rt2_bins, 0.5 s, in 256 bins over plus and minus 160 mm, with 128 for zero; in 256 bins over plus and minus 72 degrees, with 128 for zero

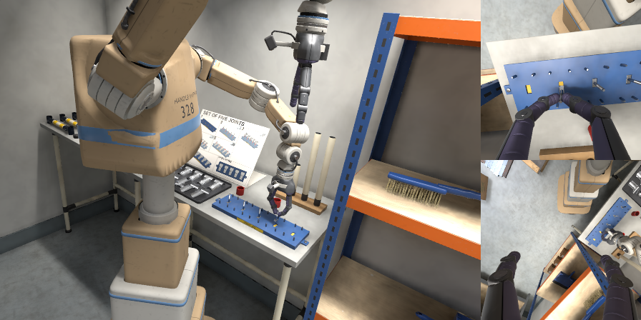R 364 -189 533, 0 0 -100, 0 100 0, 126, tips 0 -74 146, 0 74 147. L 408 129 75, 0 0 -100, -81 59 0, 1, tips 0 9 146, 0 -8 147. Base. Camera 274 -836 670, -2 92 -39, 99 7 10

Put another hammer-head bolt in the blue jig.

0 128 128 128 128 128 128 0 128 128 128 128 128 128 128 128 118 128 128 128 255 128 128 128 128 128 128 128 128 128
